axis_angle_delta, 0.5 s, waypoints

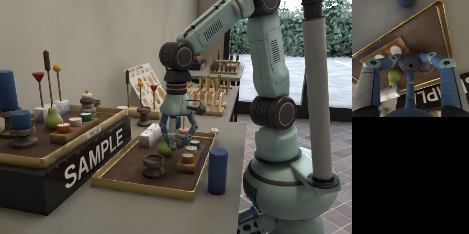R 322 156 111, 0 0 -100, 98 21 0, 45, tips 0 -30 146, 27 16 146, -27 15 146. Base. Camera 391 941 428, -8 -95 -29, -100 8 1

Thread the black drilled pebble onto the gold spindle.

position: -3.8 -19.1 3.9; rotation: -0.95 -0.32 0.02 0.6; gripper: 3.1; thumb: 0.0 1.1 -0.4; index: -1.3 -0.8 -0.5; middle: 1.3 -0.8 -0.5
